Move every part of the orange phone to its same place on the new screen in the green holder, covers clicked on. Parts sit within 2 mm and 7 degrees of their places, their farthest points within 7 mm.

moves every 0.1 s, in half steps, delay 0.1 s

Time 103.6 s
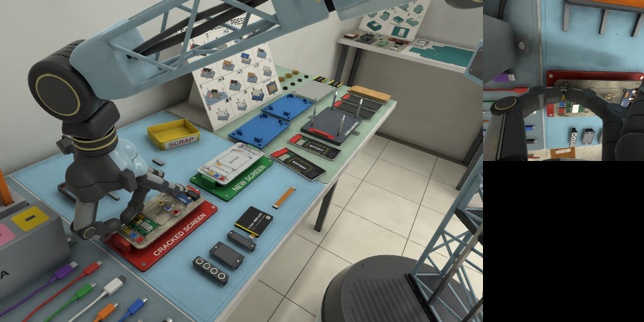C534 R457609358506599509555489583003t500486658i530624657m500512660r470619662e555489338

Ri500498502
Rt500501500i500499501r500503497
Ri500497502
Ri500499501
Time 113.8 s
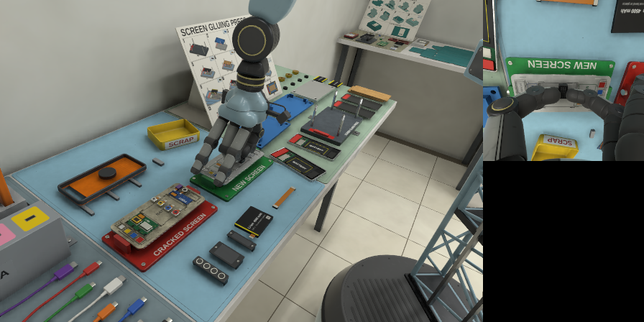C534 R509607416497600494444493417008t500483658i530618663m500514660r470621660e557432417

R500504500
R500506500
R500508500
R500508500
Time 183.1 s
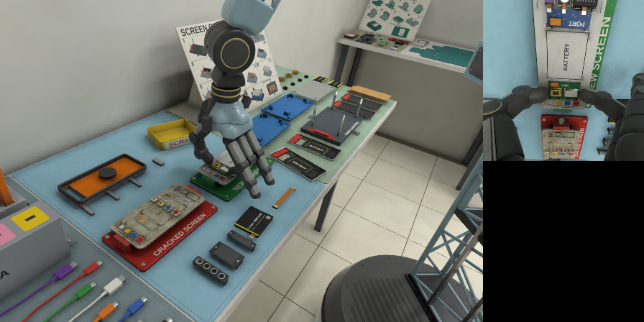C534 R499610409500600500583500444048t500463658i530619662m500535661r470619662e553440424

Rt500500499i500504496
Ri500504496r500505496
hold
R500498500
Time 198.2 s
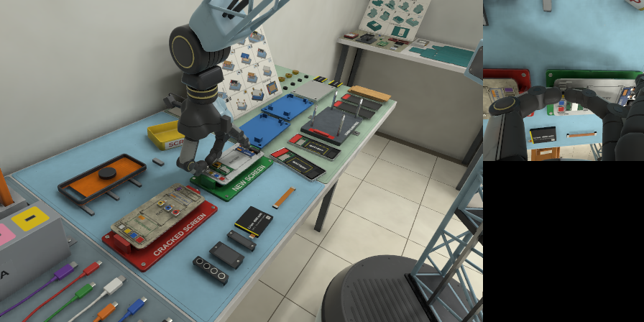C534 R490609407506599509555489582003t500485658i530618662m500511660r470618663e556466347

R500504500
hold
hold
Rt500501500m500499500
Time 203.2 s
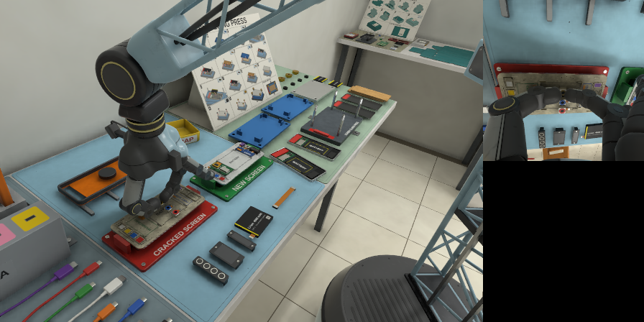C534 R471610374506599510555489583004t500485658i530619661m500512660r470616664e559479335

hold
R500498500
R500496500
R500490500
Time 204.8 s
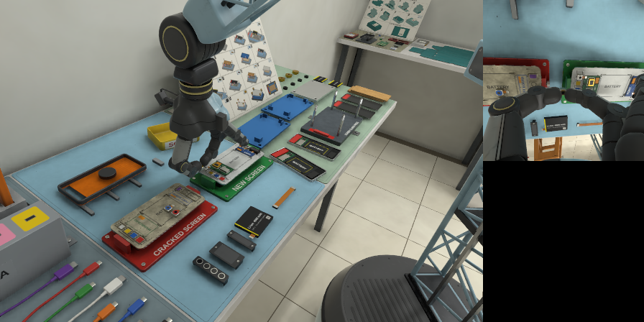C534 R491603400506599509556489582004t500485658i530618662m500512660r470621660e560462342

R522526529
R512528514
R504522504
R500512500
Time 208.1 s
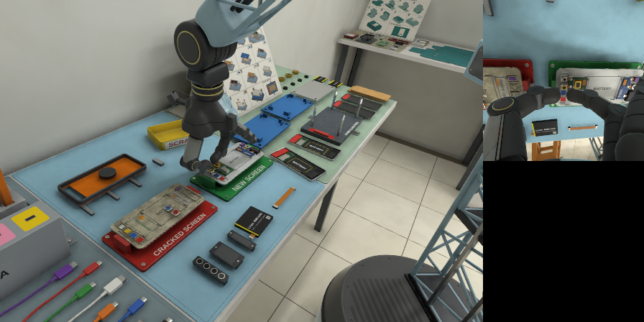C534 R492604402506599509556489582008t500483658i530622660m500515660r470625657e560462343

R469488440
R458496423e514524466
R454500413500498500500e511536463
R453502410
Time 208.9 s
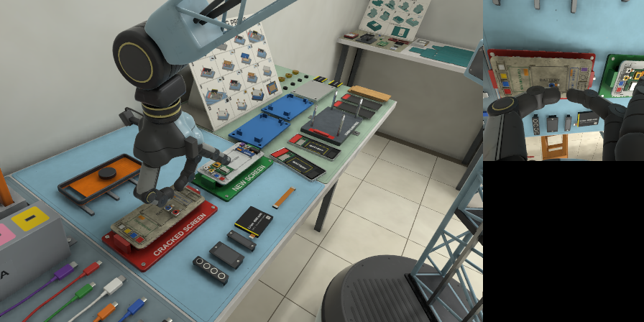C534 R477604373507599510555488583008t500483658i530622660m500515660r470625657e563473332

R491528486
hold
hold
R500498500
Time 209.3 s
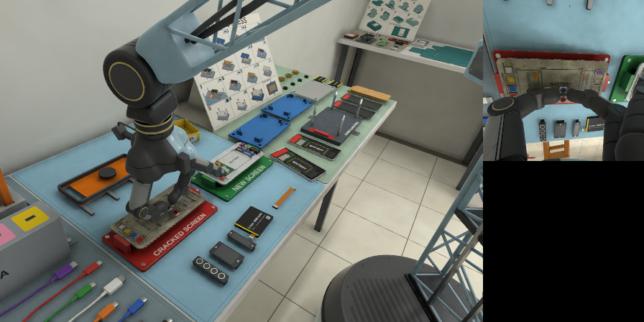C534 R476608371506599510555488583008t500483658i530622660m500515660r470625657e562476332

hold
R500500500
R501500501500498500500
R501502501
R501506501
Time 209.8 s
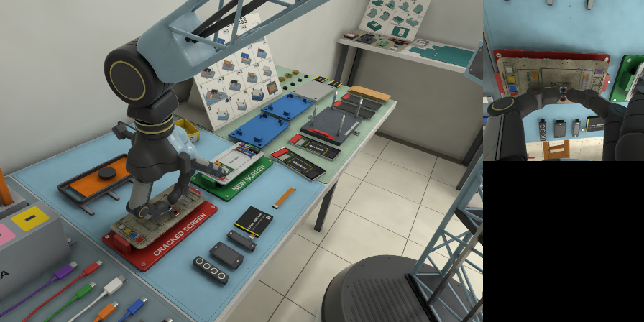C534 R476608371506599510555489583008t500483658i530622660m500515660r470625657e562476332

R500506500
R500506500
R500504500
hold
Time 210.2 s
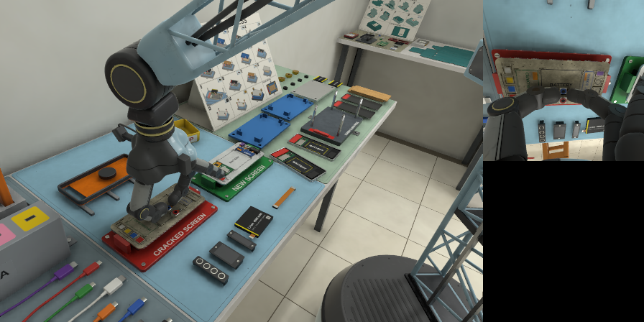C534 R476609371506599510555489583008t500483658i530622660m500515660r470625657e562476332

hold
Rt500502500i500503497m500498500
Rt500505500m500495500
Rm500495500
Rt500501500i500503497m500498500
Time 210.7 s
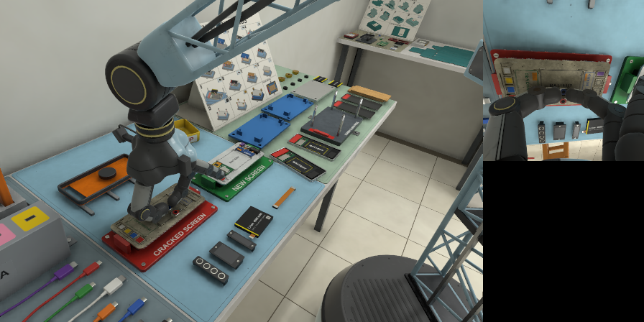C534 R476609371506599510555489583004t500486658i530621660m500513662r470625657e562476332

Rt500500499i500502498m500497498r500498502
Ri500501499r500497503
Ri500501499
Rm500498498
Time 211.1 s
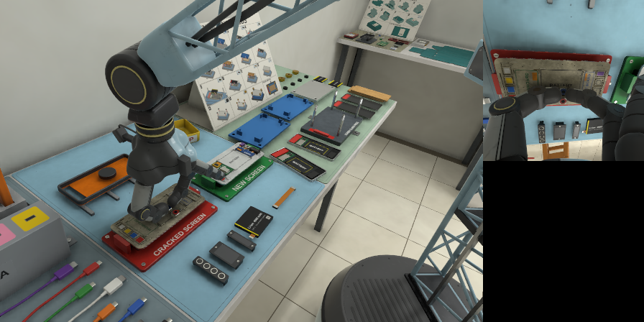C534 R476609371506599510555489583005t500485658i530619662m500512661r470623659e562476332

hold
hold
R500498500
R500494500
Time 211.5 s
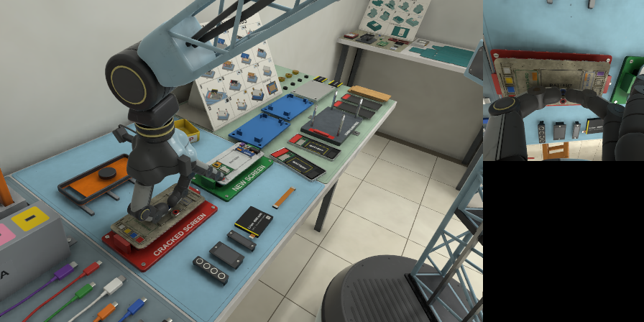C534 R476609371506599510555489583005t500484658i530619662m500512660r470622660e562476332

R500484500
R501478501i500502498r500499501
R504472507e506486497
R509474514
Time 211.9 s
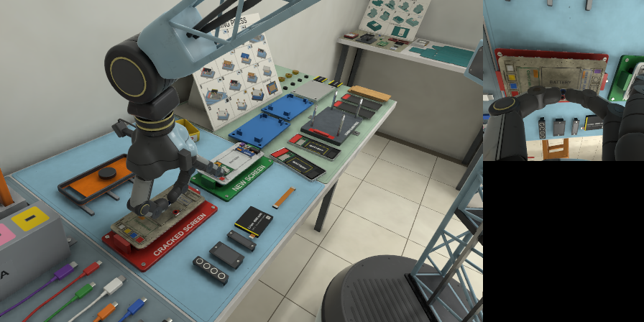C534 R476605371506599510554489583005t500484658i530617663m500512660r470621660e563474332

R519478529
R532486548
R543492567
R552498578499502499500
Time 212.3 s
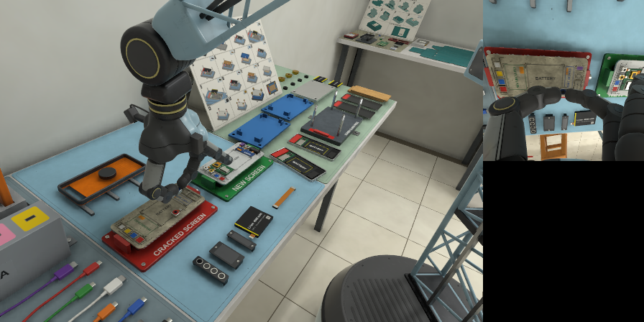C534 R482602380506599509555489583005t500484658i530617664m500512660r470621660e564467334

R555498581e495470523
R555500581
R548506569
R539512557
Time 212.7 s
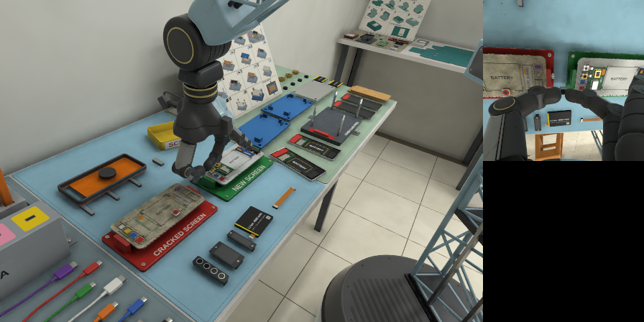C534 R493602397506599509555490583005t500484658i530617664m500512660r470621660e562461340

R526522536501502499500
R516528521
R506526508
R500516503
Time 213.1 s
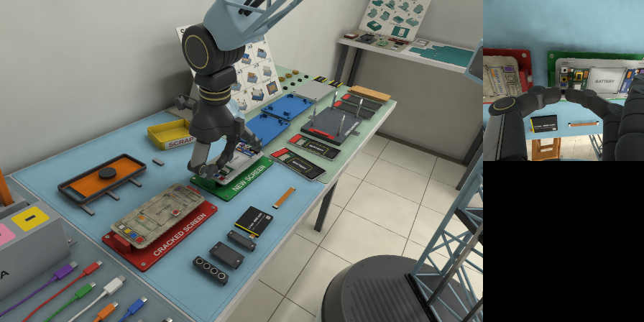C534 R497607402507599509556489582005t500484658i530617664m500512660r470621660e560462342

hold
R500502500
hold
hold
R501502501
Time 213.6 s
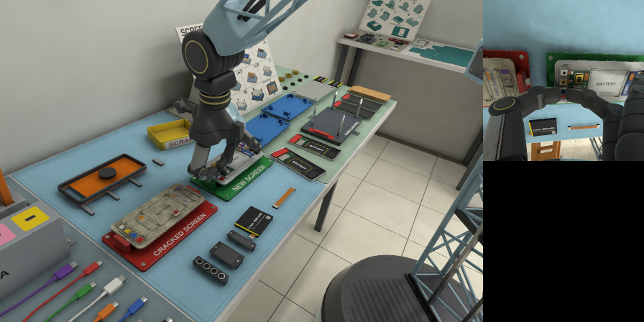C534 R497608402507599509556489582005t500484658i530617664m500512660r470621660e559463342

R501504501
R501504501
R500504500
hold
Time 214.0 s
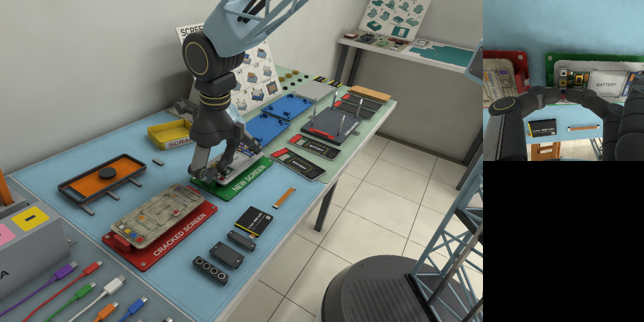C534 R497609402507599509556489582005t500484658i530617664m500512660r470621660e559463342

hold
hold
Ri500502498m500499500
Rt500500501i500501500m500499500
Rt500499500m500501500
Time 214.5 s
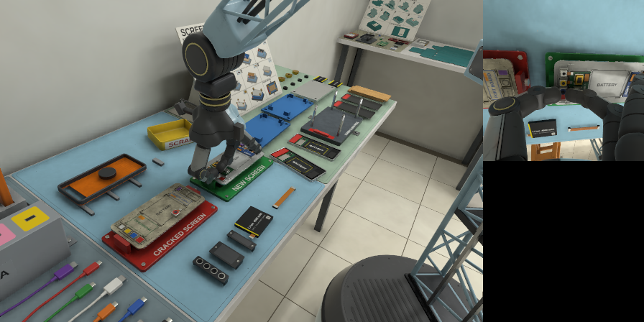C534 R497609402507599509556489582005t500485658i530615665m500513660r470621660e559463342

Ri500501499
Rt500498500i500503498m500503500r500501499
Ri500505496r500502498
Rt500499500i500506495r500503497
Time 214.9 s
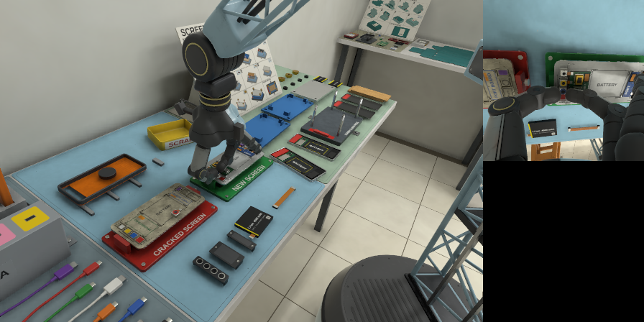C534 R497609402507599509556489582008t500483659i530618663m500514660r470621661e559463342

Rr500504496
Ri500504497r500505496
hold
hold
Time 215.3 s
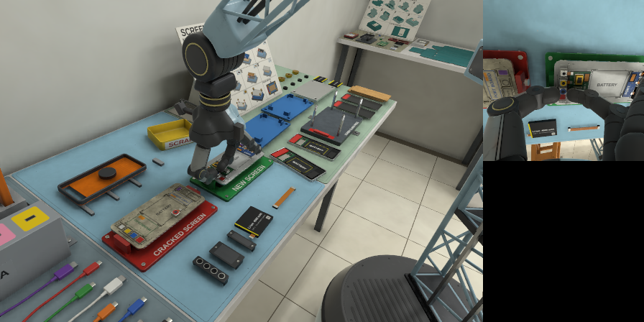C534 R497609402507599509556489582009t500483658i530623658m500515660r470623658e559463342

R500492500i500502498
R500482500
R497472494
R493468485
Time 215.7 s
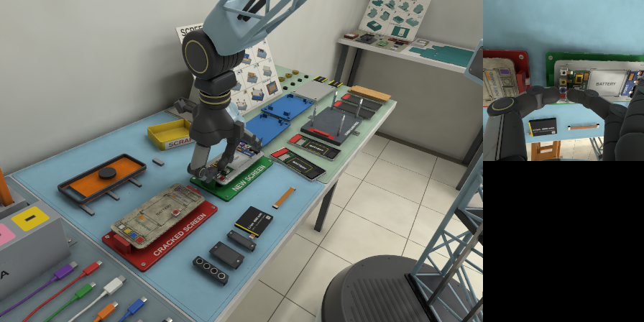C534 R497607402507599509556489582009t500483658i530623659m500515660r470625657e560461342

R484472468e517498477
R474482449
R465494430
R458498417
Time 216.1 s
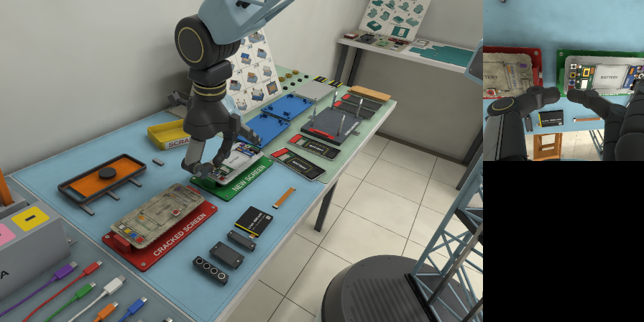C534 R493602394507599509556489582009t500483658i530623659m500515660r470625657e563462337

R455500412
R455502412
R461506423e508532474
R469514440
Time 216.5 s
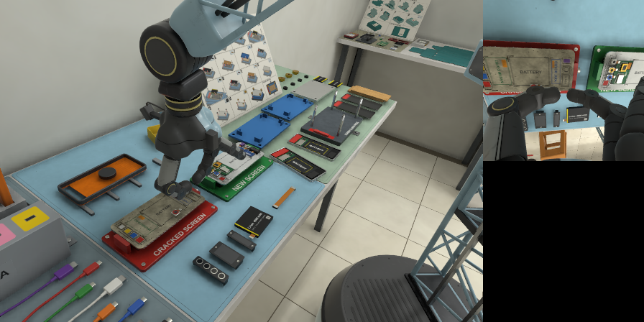C534 R484602376507599510556488582009t500483658i530623659m500515660r470625657e566469331

R480524461499498501500
R488530478
R496522493
R499508499
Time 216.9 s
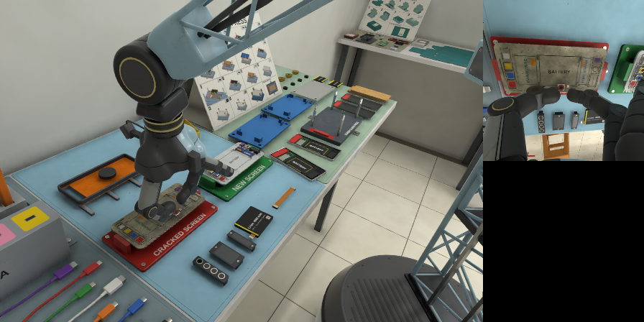C534 R480607368507599509555488583009t500483658i530623659m500515660r470625657e565474329

hold
hold
R501504501
R501506501
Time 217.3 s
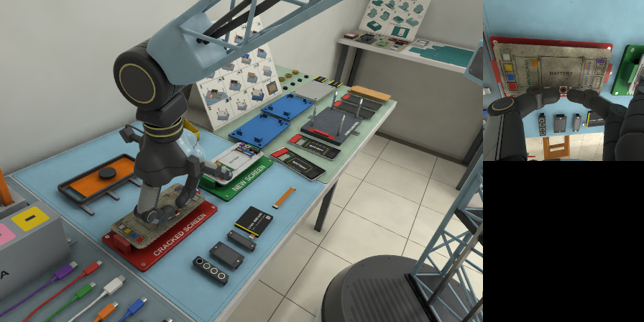C534 R480608368506599509555489583009t500483658i530623659m500515660r470625657e565474330

R501508501
R500506500
R500506500
R500504500
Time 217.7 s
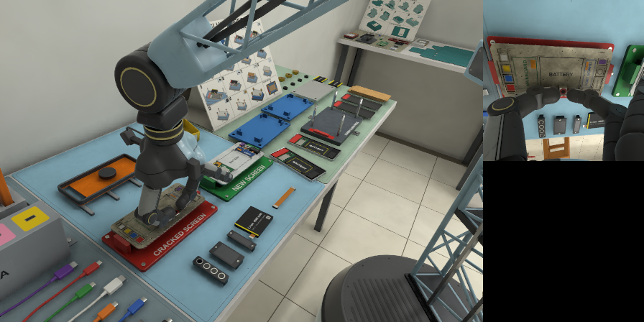C534 R480609368506599509555489583009t500483658i530623659m500515660r470625657e564475330

hold
hold
R500500500t500502500i500502498m500498500
Rt500505500m500495500
Rm500495500
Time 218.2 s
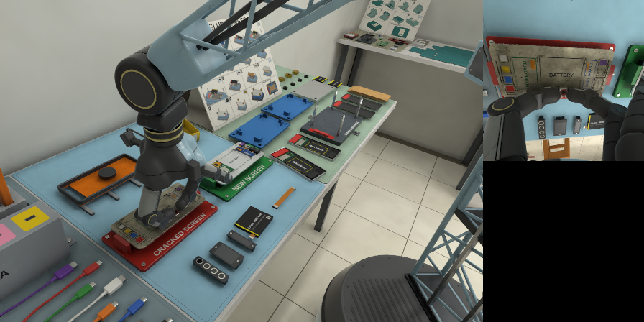C534 R480610368506599509555489583006t500484658i530622659m500513660r470625657e564475330

Rt500502500m500498500
Rt500500498i500501499m500498498r500498502
Rr500497503
Ri500500499
Rt500501499i500500499
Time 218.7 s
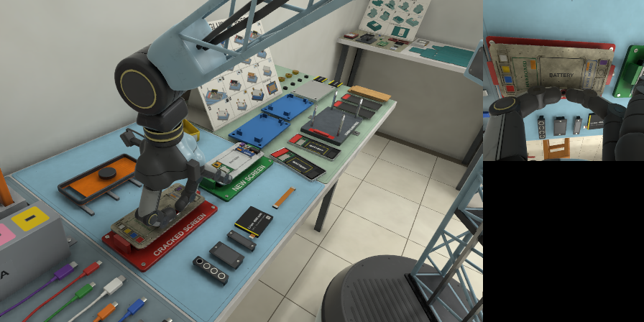C534 R480610368506599509555489583006t500484658i530621661m500513660r470623659e564475330

hold
hold
R500498500
R500494500
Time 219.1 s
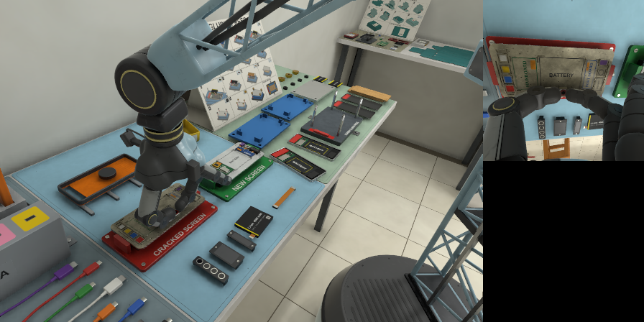C534 R480610368506599509555489583006t500484658i530616664m500513660r470622660e564475330

R500486500
R501478501
R504472507
R509472514i500505496r500499501
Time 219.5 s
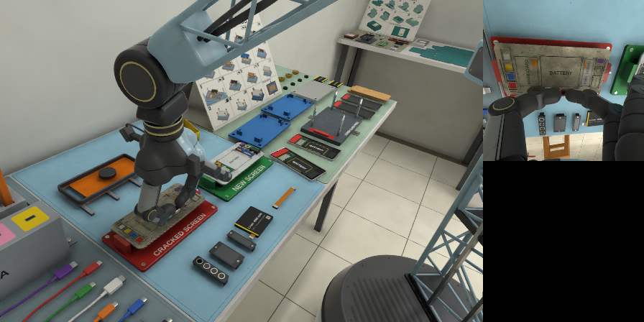C534 R480606369506599509555489583006t500484658i530616664m500513660r470622660e565472330

R519478529
R530486546e504478504
R542492566
R549496579
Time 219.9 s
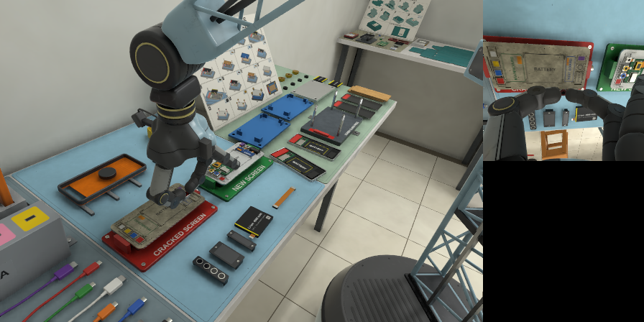C534 R486602378506599509555489583006t500484658i530619662m500513660r470621660e566466331

R554500586
R552500584501502499500
R548504571
R538510556e490492519
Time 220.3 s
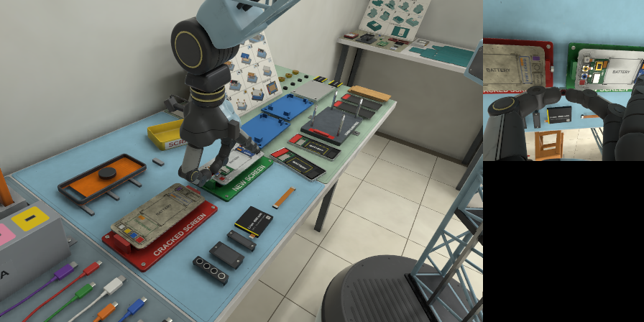C534 R497603394506599509556489582006t500484658i530620662m500513660r470621660e564459338

R525522538e489506511
R514530522e487516507
R506526508e492514503
R501516504e496510501
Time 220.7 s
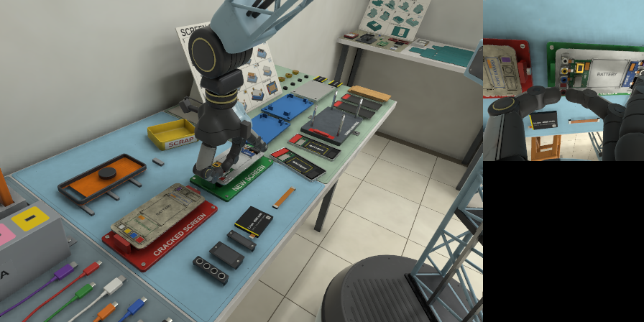C534 R500608400507599509556489582006t500484658i530620662m500513660r470621660e562461340

Re499506499
hold
hold
hold
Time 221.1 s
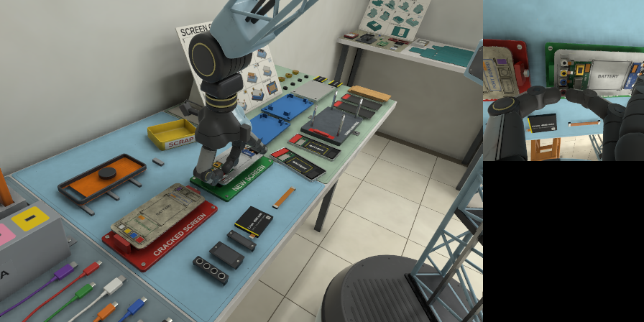C534 R500608400507599509556488582006t500484658i530620662m500513660r470621660e561462340

R500502500
R500506500
R500506500
R501506501
hold
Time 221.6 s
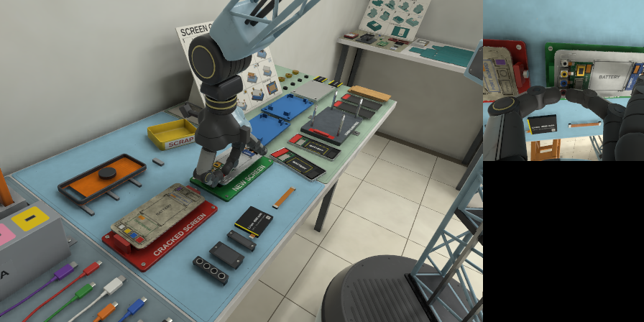C534 R500610400507599509556488582006t500484658i530620662m500513660r470621660e561463340

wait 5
Ri500501499
Rt500501500m500499500
Rt500499500i500501500m500501500
Ri500501499
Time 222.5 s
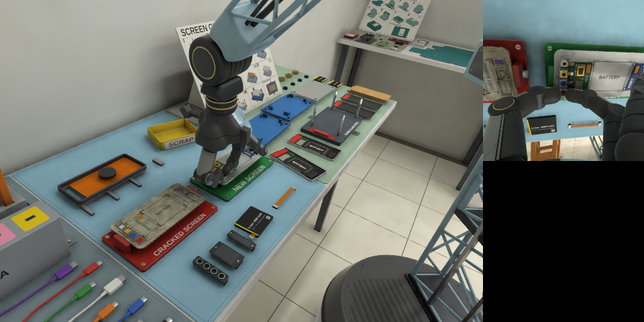C534 R500610400507599509556488582006t500484658i530619662m500513660r470621660e561463340

Rt500498500m500502500
hold
R500500500
hold
Rm500501500
hold
R500500500m500501500
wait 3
R500492500
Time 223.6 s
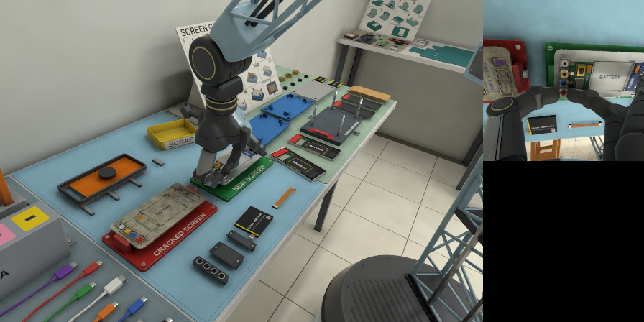C534 R500610400507599509556488582010t500482658i530620661m500515660r470621660e561463340

R500482500t500498500m500502500
R500470494i500502499r500501499
R500466483499500501500i500503497m500502500r500502498
R498472465i500503497r500503497
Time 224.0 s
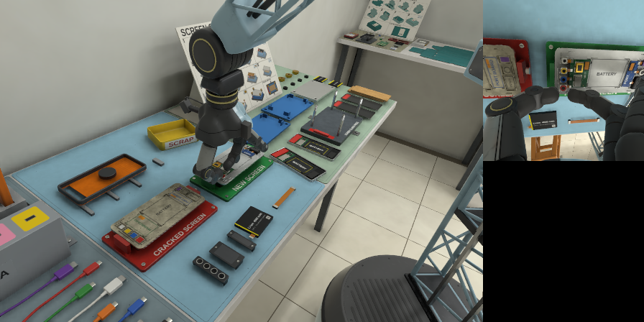C534 R500605398506599509556489582013t500481658i530621660m500517660r470620661e563459339

R499482446i500503497r500504496
R499492424r500505496e533500457
R499498409499498501500i500503497e536504451
R500500402i500503497e538504453
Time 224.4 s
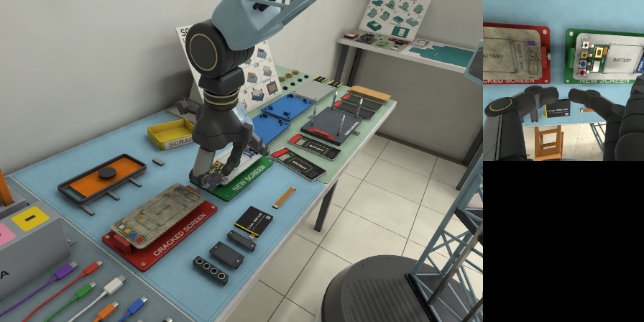C534 R500602384506599509555490583014t500480658i530619662m500518660r470623658e570458331

R499500401499500501500e536504457
R499500401497500500500i500506494e535508458
R499502401496500501500e533508460
R497506402
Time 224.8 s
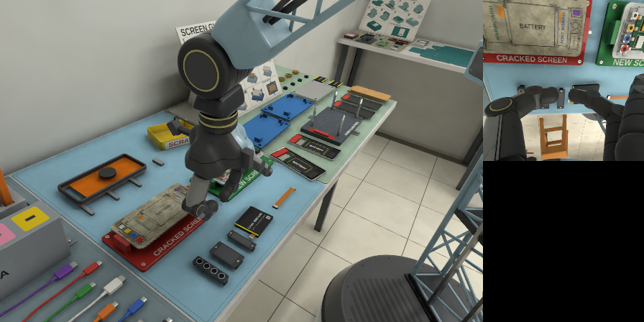C534 R500602363505600507555491583014t500480658i530619662m500518660r470625657e577459322

R499510407
R499520418499500501500
R500532434
R499546458
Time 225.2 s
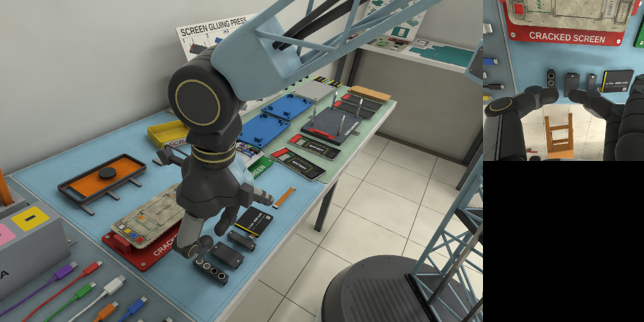C534 R500606346504600507556492583014t500480658i530619662m500518660r470625657e582464316

R498552476e491540492
R498536490497500500500e493528496
R500514497e497508500
hold
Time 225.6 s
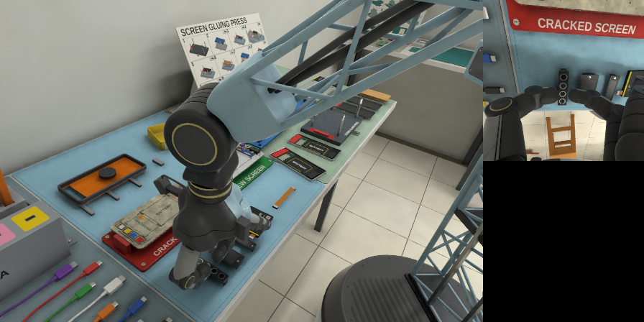C534 R499614342504600506556493583014t500480658i530619662m500518660r470625657e581470314

hold
R500504500
R501506501
R500508503
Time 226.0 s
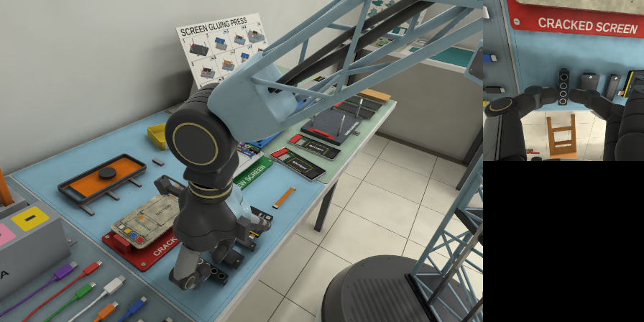C534 R500615342504600506556493583014t500480658i530619662m500518660r470625657e580470315

R499506501
R500504500
hold
hold
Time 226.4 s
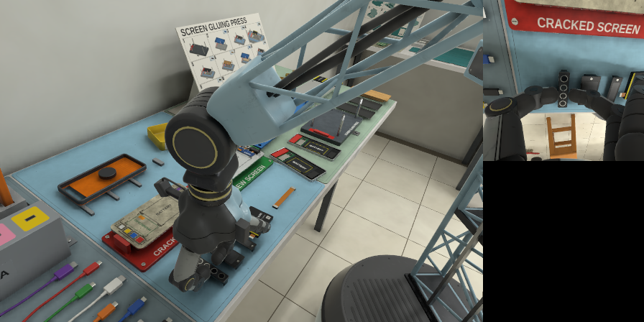C534 R500615342504600506556493583014t500480658i530619662m500518660r470625657e580471315

hold
Rt500503500m500497500
Rt500505500m500495500
hold
Rt500499500m500499500
Rt500500499i500504496m500498498r500498502
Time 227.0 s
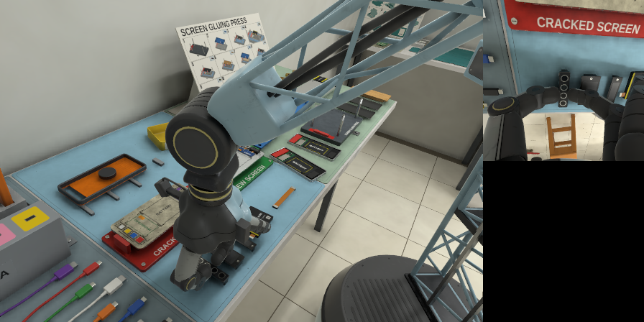C534 R500615342504600506556493583009t500483658i530619662m500516661r470625657e580470315

Ri500503497r500496503
Rt500502499i500502498m500497499
Rr500497503
Rr500496503
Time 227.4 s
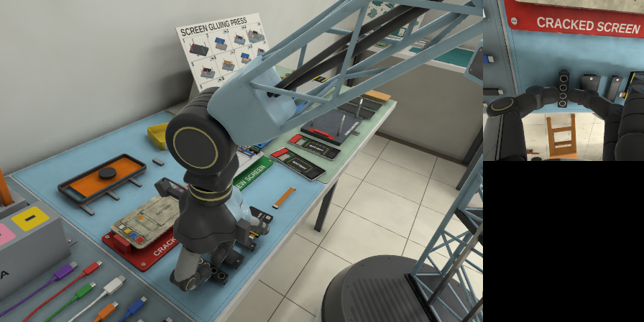C534 R500615342504600506556493583009t500482658i530616664m500515660r470621660e580471315

Ri500504497
hold
R500498500
R500496500
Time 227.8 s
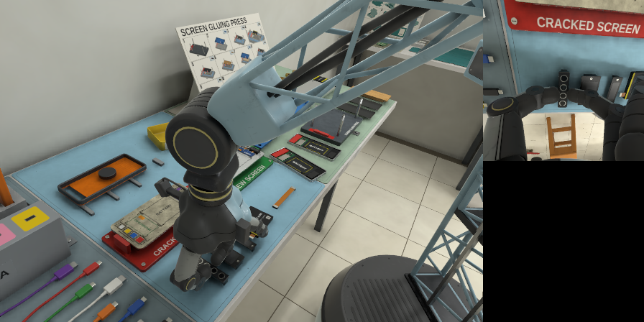C534 R500615342504600506556493583009t500482658i530619662m500515661r470617663e580470315

R500490500
R500482500
R500468506
R500454511
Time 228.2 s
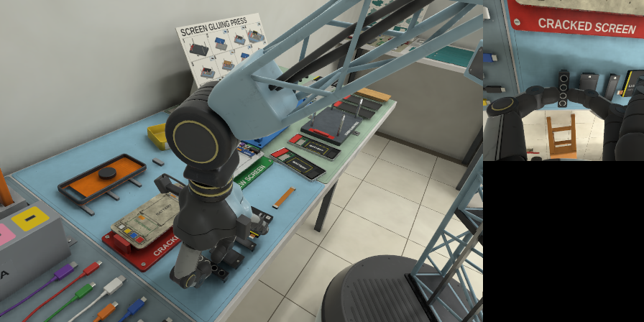C534 R500612342504600506556493583009t500482658i530620661m500515661r470617663e581468315

R499450527
R496460547
R495472571e485476524
R494484592500500500500e474484533
